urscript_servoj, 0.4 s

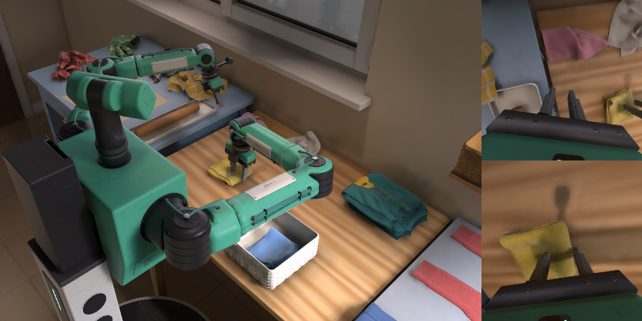R joints 88 9 -97 90 -91 76 -99, 546 88 30, -1 10 -99, 0 -99 -10, 46. L joints 92 53 -88 82 95 -80 8, 698 359 139, 17 -18 -97, -37 -92 11, 26. Torso joints 510. Base. Camera -335 -861 1114, 54 57 -62, 73 -69 0
servoj([1.5279, 0.1590, -1.6991, 1.5719, -1.5948, 1.3328, -1.7303]) # right
rq_move(148) # right
servoj([1.6041, 0.9254, -1.5317, 1.4328, 1.6571, -1.3998, 0.1320]) # left
rq_move(196) # left
set_torso([0.510])
set_base([0.000, 0.000, 0.0000])

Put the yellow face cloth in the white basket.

servoj([1.5080, 0.1547, -1.7136, 1.5608, -1.6128, 1.3147, -1.7339]) # right
servoj([1.6033, 0.9243, -1.5318, 1.4299, 1.6576, -1.3997, 0.1302]) # left
